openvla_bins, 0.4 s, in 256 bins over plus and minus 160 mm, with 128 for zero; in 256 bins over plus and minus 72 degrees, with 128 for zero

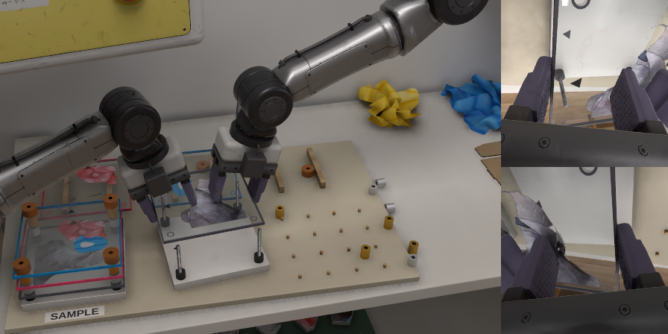R -25 37 1118, -25 82 52, 93 5 37, 57. L -128 56 1095, 26 73 64, 92 -38 6, 57. Base. Camera 1628, 0 -80 -60

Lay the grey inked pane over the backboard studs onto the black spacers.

133 133 133 128 128 128 152 133 132 133 128 128 128 152 128 128 128
